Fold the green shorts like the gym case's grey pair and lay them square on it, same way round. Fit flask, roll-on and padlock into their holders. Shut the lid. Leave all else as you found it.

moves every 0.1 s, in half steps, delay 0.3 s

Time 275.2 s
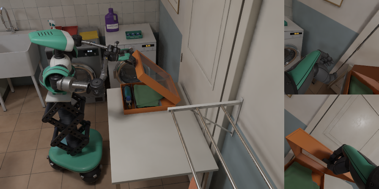C538 R475763690560579509578439511003t515536624i521555625m504555626r488555622l473551608e420754598 L473797775574550455448500415031t515476624i521430626m504430626r488430621l473428609e342764796

R473530496502500495500
R474530498502500495500
R474530498501500493500e498510496
R476530497501500493500
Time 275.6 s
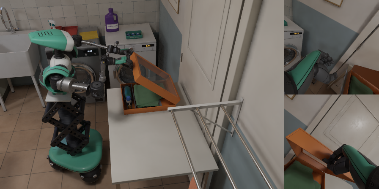C538 R470769689565576510575435511003t515536624i521555625m504555626r488555622l473551608e419758596 L473797775574550455448500415031t515476624i521430626m504430626r488430621l473428609e342764796

R476530497501502493500
R476532497502502495500
R476532497502500495500
R476532497502500495500
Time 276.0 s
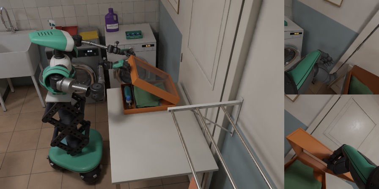C538 R465776688569572510571431511003t515536624i521555625m504555626r488554622l473551608e418761595 L473797775574550455448500415031t515476624i521430626m504430626r488430621l473428609e342764796

R477532499501500493500
R478532498501500493500e499512503
R478532498501500493500
R478534498502500495500
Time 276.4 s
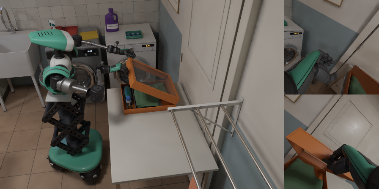C538 R461783688572569511568427510004t515536624i521555625m504555626r488554622l473551608e418765595 L473797775574550455448500415031t515476624i521430626m504430626r488430621l473428609e342764796

R478534498502500495500
R479534500502500495500
R481534499501500493500m500495498r500499500
R481534499501500493500e497516506
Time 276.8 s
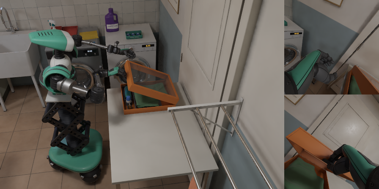C538 R457790687576565511564424509004t515536624i521555625m504555626r488554622l473551608e417768595 L473797775574550455448500415031t515476624i521430626m504430626r488430621l473428609e342764796

R481534499501500493500e498514508
R481534499502500495500e496516509
R481536499502500495500
R484534500502500495500
